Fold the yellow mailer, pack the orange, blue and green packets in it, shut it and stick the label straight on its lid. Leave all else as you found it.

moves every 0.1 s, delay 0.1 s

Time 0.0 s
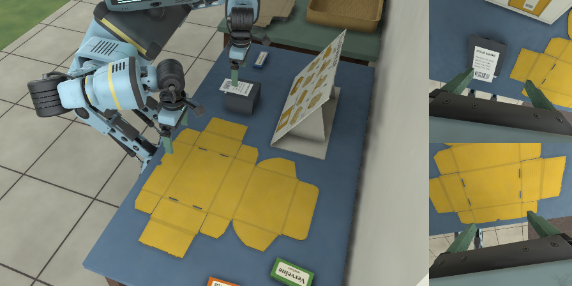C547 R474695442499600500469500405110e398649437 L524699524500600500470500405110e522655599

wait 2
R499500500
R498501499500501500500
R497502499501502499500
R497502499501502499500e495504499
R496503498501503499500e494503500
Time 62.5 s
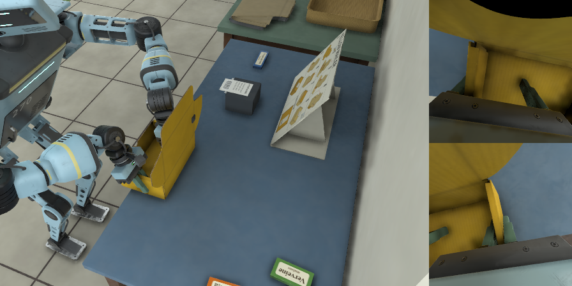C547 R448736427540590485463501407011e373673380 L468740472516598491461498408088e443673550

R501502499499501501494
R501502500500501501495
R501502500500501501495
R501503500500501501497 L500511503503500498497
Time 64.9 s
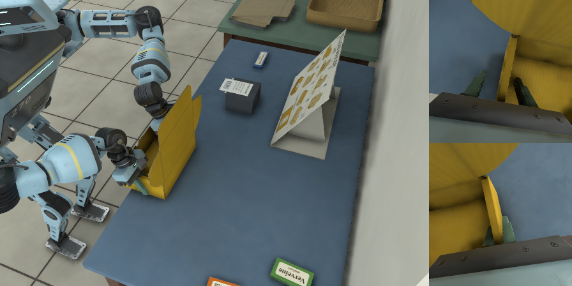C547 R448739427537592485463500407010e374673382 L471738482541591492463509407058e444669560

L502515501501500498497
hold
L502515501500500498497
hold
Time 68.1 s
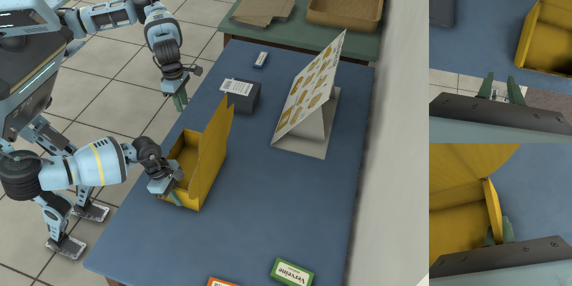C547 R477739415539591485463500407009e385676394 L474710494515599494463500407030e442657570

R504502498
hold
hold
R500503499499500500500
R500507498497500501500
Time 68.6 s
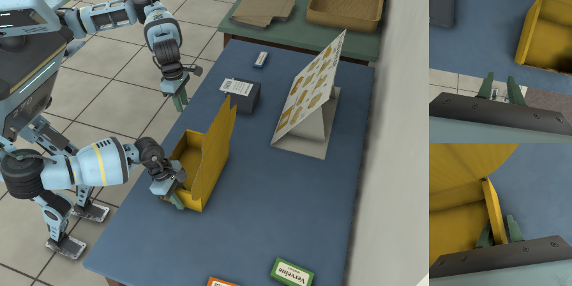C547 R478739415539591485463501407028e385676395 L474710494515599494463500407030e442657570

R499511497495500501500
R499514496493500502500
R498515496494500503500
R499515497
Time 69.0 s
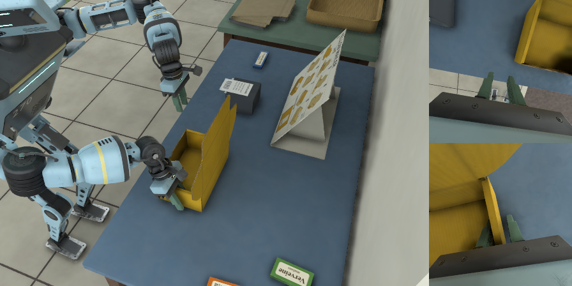C547 R477739414536591479463493407028e387676397 L474710494515599494463500407030e442657570

R499504500500500498500
R498486504506500496500e492490487
R495470507507500495500
R491461507
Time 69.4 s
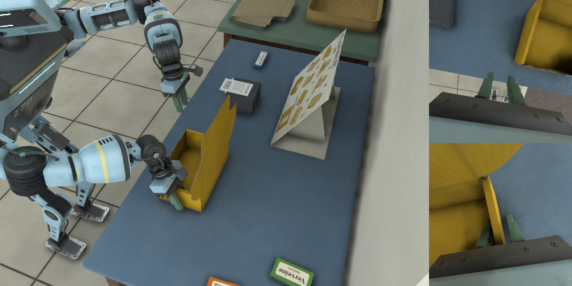C547 R476735414537591483463498407028e385672393 L475710493515599494463500407030e442657570

R486463507
R483464507
R485473506
R492488503
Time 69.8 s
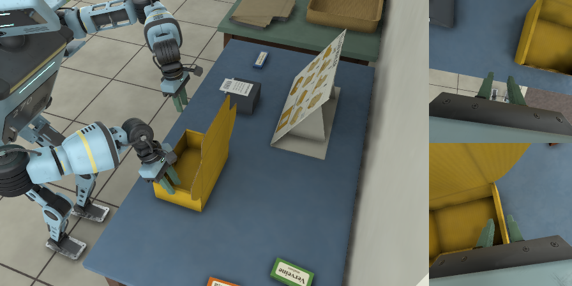C547 R470719418539591484463500407028e380665388 L474710494515599494463500407030e442657570

R498498501
hold
hold
hold
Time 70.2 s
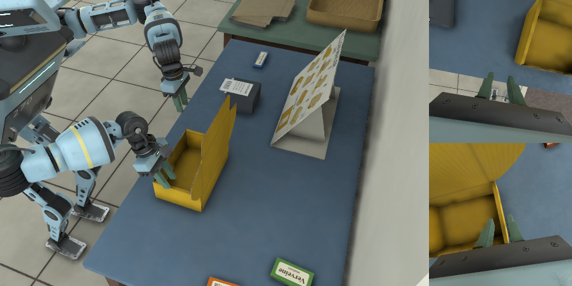C547 R469717418539591484463500407028e380665388 L474710494515599494463500407030e442657570

hold
R499500501 L499499501
hold
hold
hold
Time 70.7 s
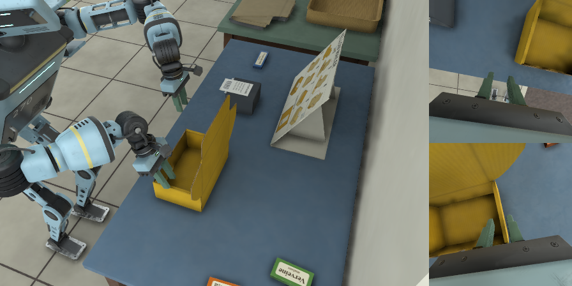C547 R469717418539591484463500407028e380665388 L474710494515599494463500407030e442657570

R478497498501500501500e487495486 L483500514e496495518
R457495496502500503500e475491474 L465500529
R448493496502499505500e470492472 L458498535500499501500
R449494497502499507500e472494476 L459498535
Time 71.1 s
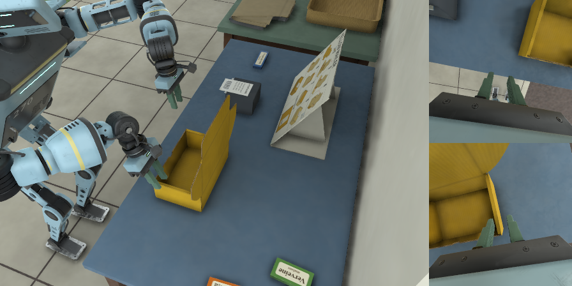C547 R457716417537592486463500407028e371662379 L464710502515599494463500407030e439656582

R450495496503499508500e472496478 L460499534501499501500
R449496496503499508500e472497479 L459500534501499501500
R449494496503499508500 L459499534501499501500
R449494497503499508500 L459500534
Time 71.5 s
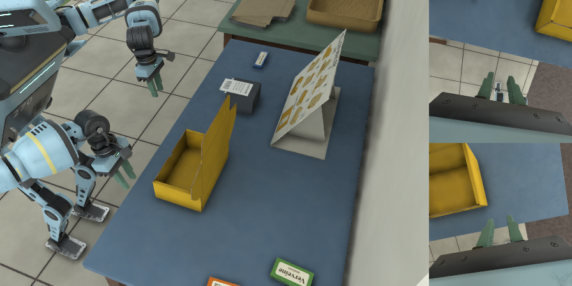C547 R434713415527596490464500407028e358660370 L446709516515599495464500407030e433655598

R449495497503500509500 L459500534
R449494496503500508500e468496486 L462499532500499501500
R449494496503499506500e465495487 L477499520
R453495497502499505500 L492500507
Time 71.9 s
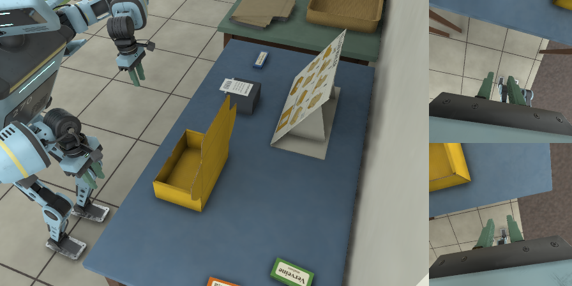C547 R412711413517598494465500406028e344659364 L430709530514599495465500406030e425658610

R471498497
hold
R499500501
hold
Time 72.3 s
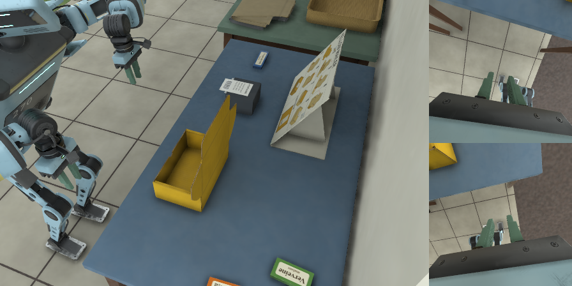C547 R402709413514599496465501406028e339660362 L429709531514599495465500406030e425658610

hold
hold
B503501500
B511502498
B523503496
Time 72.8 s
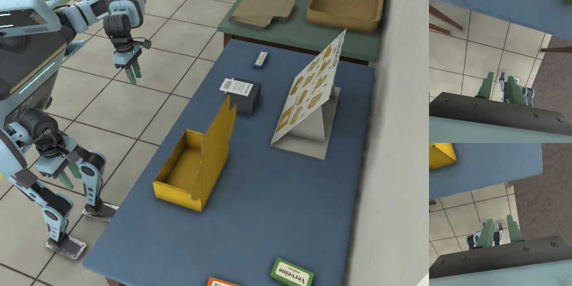C547 R402709413513599496465501406028e340660362 L430709531514599495465500406030e428658610

B535505494
L503501499 B545507492
B553508490
B559508489
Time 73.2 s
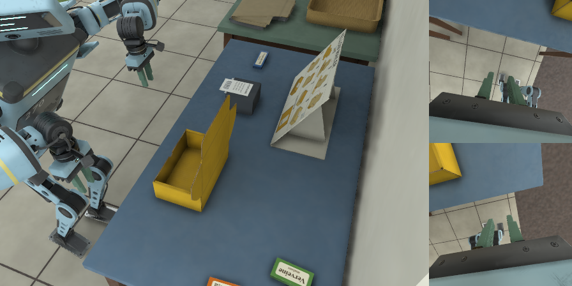C547 R417709407513599495463501407028e355660357 L447709525514599495463500407030e448658603

B562508489
B563509489
B561509489
B556508490
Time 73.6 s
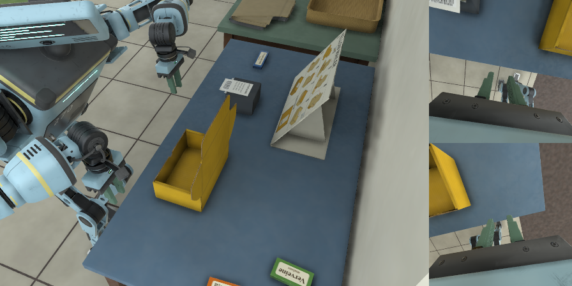C547 R441710398513599495460501408028e377660350 L475709514513599495460500408030e479658592

B550507491
B542506492
B531505494
L498499501500500500500 B520503496
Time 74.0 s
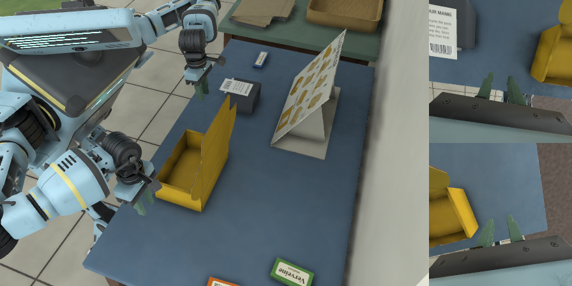C547 R459710390513599495458500409028e392660344 L496709505513599494458500409030e500658584

L497499501 B509501498
hold
hold
hold
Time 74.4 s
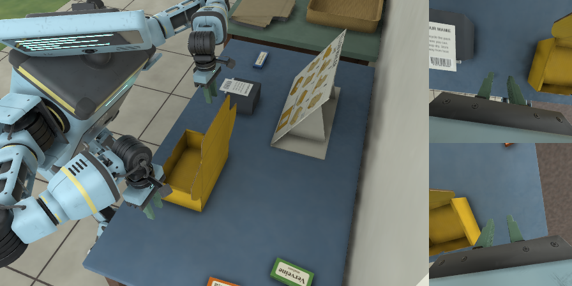C547 R461709388513599495457501410028e394660343 L499709504513599494457500410030e502658583

hold
hold
hold
hold
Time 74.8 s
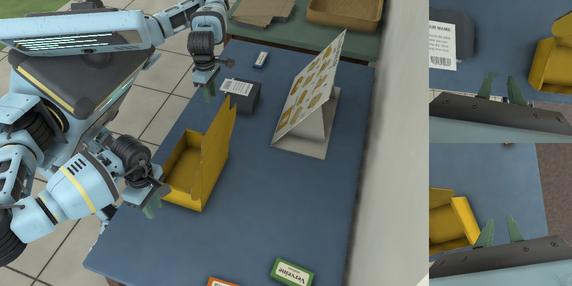C547 R461709389513599495457500410028e394660343 L499709504513599494457500410030e502658583

R514503483500500500540
R529507467500499500540
R535509462500498500540
R537509464499497499540e515504503
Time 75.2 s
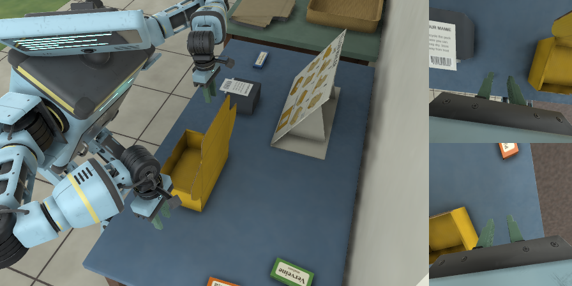C547 R471712377513599495459501409028e397662344 L499709504513599494457500410030e502658583

R539509466499497499540e519503504
R540510468499497499540e524502506
R541511468500498499540
R541510469500498499531
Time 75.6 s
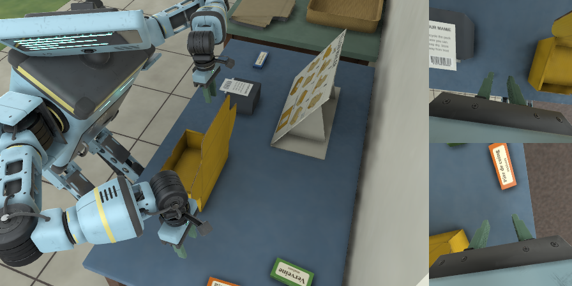C547 R489716363513599495462501407064e407663346 L499709504513599494457500410030e502658583

R541510469499497499500
R540512470499497499500
R536519474499498499500e532508516
R529524479e527509515
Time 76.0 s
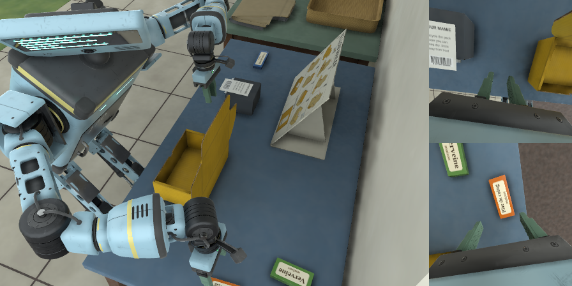C547 R506723350514599495466500406080e421667353 L499709504513599494457500410030e502658583

R517516487499499499500
hold
hold
hold
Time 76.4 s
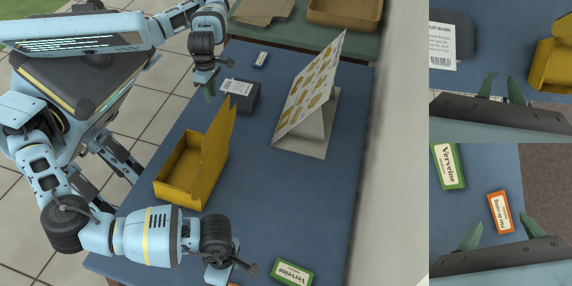C547 R510727347515599495467500406080e425669355 L499709504513599494457500410030e502658583

R504522498500498500500
R506541496500495500500
R504539497
R502522499
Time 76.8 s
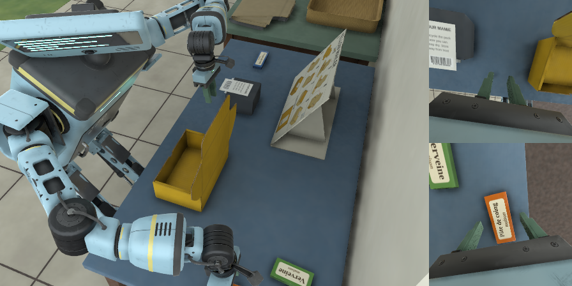C547 R511739346515599496471500404080e427676357 L499709504513599494457500410030e502658583

R500510501
hold
R500501500
R500501500500500500483
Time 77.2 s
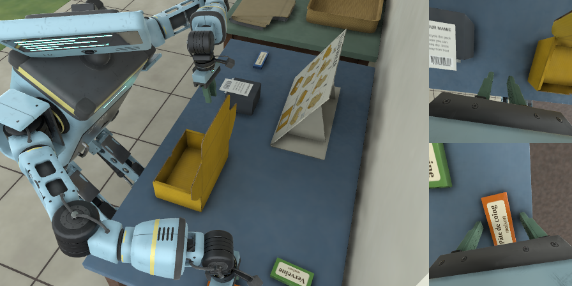C547 R512742346515599495471500404081e427677357 L499709504513599494457500410030e502658583

hold
hold
hold
R500501500500500500472
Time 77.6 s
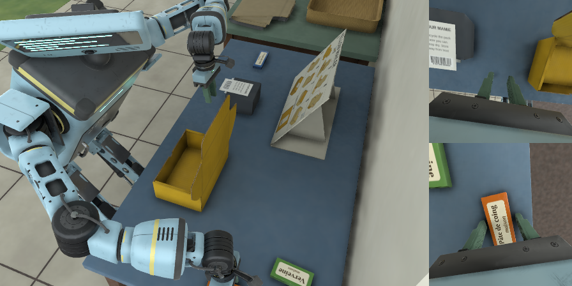C547 R511742346515599495471500404064e427677357 L499709504513599494457500410030e502658583

hold
hold
hold
R499498501
R495482504
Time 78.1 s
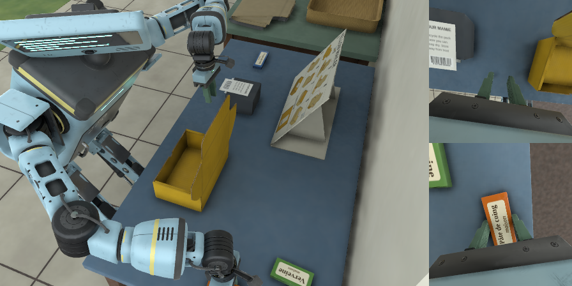C547 R511742346515599495471500404047e427677356 L499709504513599494457500410030e502658583

R489466509e485480490
R478465518e477478486
R468476525
R463483528501501501500
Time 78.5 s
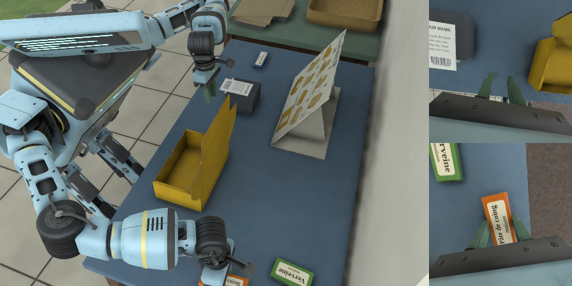C547 R504729352516599495471499404047e417669351 L499708504513599494457500410030e502657583

R462487530501502501500
R463486530e472491489
R462487530500501501500
R462487530
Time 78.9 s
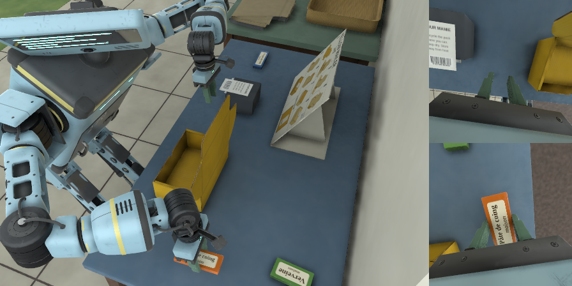C547 R488723365515599495469500405047e404666345 L499709504513599494457500410030e502657583

R462486530501501500500
R463486530501502500500
R464487531e483492497 Le500500499
R468488535500501501500
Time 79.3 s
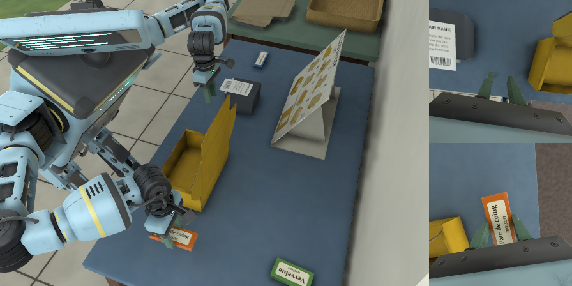C547 R471717378516599495467500406047e394664343 L499709504513599494457500410030e502657583

R475489540500501501500
R489492544500502501500
R503495548
R514498548501501500500e545489516
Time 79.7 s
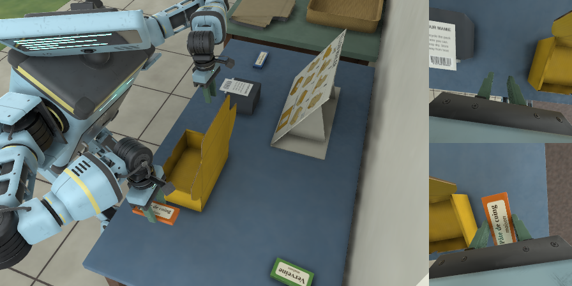C547 R463713396515599494465499406047e403660346 L499709504513599494457500410030e502657583

R520500546501501500500
R522500545
R522501544500501500500
R521506541
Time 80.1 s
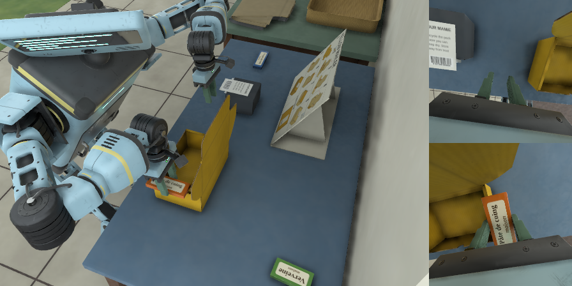C547 R472713416514599494464499407047e424657356 L499709504513599494457501410030e502657583

R518510536e534500526
R510507521
R503502507
hold
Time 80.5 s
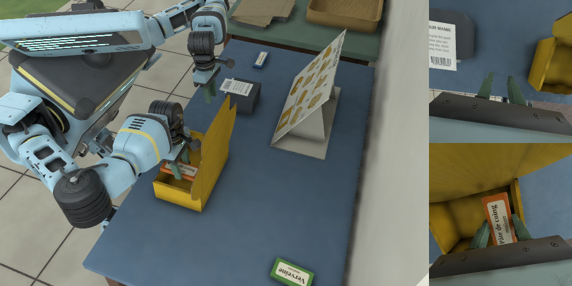C547 R478716429514599493463499407047e434657364 L499709504513599494457500410030e502658583

hold
hold
hold
R503512499 L510502519500500500540
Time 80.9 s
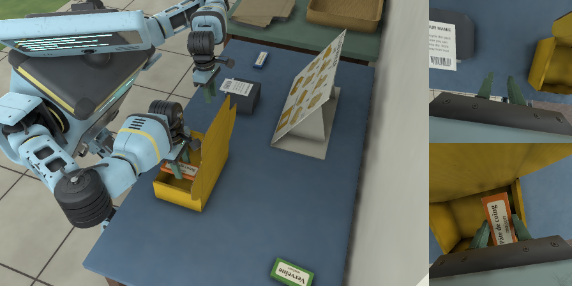C547 R478716429515599494463500407047e434657364 L499709504513599494457500410030e502658583

R506526498500499500500 L521505537500498500540
R508539499 L525506545499490501540
R508545498e504525500 L524506544499482502526
R504538497e502519500 L523505543500478502500
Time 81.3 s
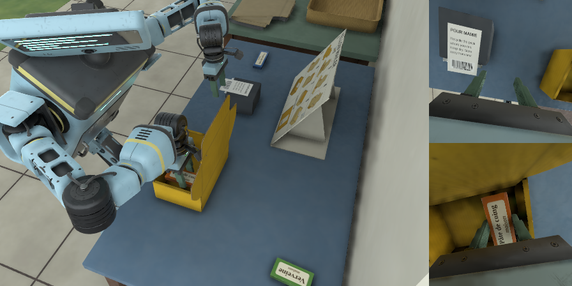C547 R481732428514599494464499407047e436667364 L509711522512599495471498404071e489665600

R501524498e500512499 L524505543500476502500
R500513500e500507499 L524506544499476502500
R500507500500500500510e501503501 L524506544499476502500
R500503500 L524505544500475502500
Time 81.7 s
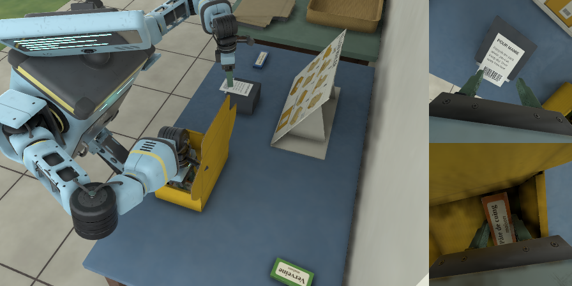C547 R481739428515599494464500407047e436670364 L519713541510600497507497400071e477670609

L524505543500475502500
L524505543500476502500
R499497500 L524505544500476501500
R497482501 L524505544499475501500
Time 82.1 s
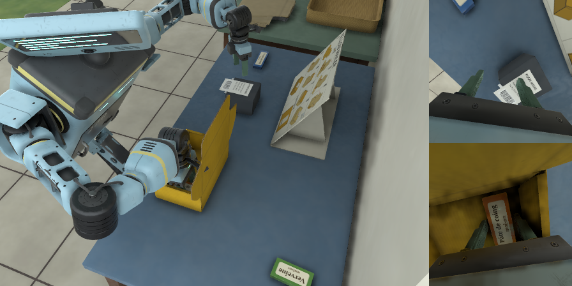C547 R481739428514599494464500407057e436670364 L530716560507600500544497410071e471672613

R495465502 L523505543499475502500
R494453503 L523506543499476502500
R492451500e493472497 L524506543500476502500
R488465483500501500500e481479486 L524505543500476502500e505500497
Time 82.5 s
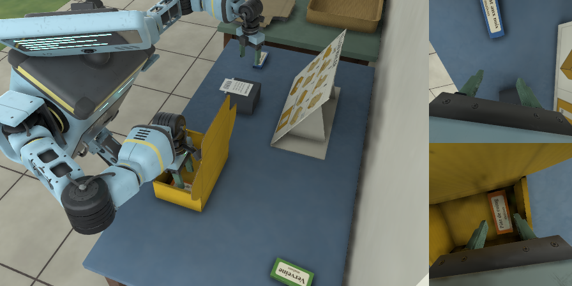C547 R478720428515599494464500407057e434660363 L540718580503600500574498433071e470672613

R484482465500502501500e466491475 L524505543500476501500e508501496
R482491455500502501500e459500471 L524505542500477501500
R482491455500503501500e457501473 L524506541499479501500
R481491456500503501500e456501477 L522515537500487501500
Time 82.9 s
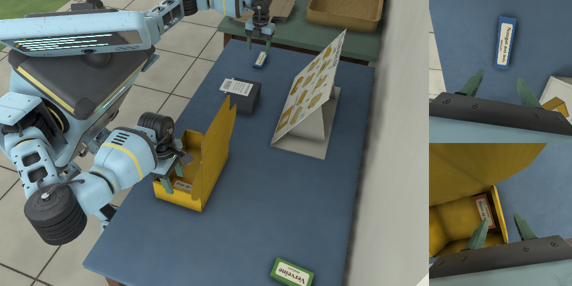C547 R471714410514599494461500408057e417658352 L550721599500600499593500463071e474671611

R482490456500503501500e456500481 L518521530
R482490456e456502484 L510514517
R483491459500502501500e459504487 L504504505
R489495475e475502493
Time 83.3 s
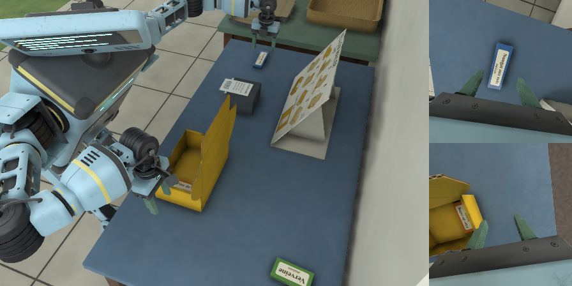C547 R463710392513599494458500409057e398659344 L555727608499600500594501466071e478671608

R496499492
hold
R501500500500500500500
hold
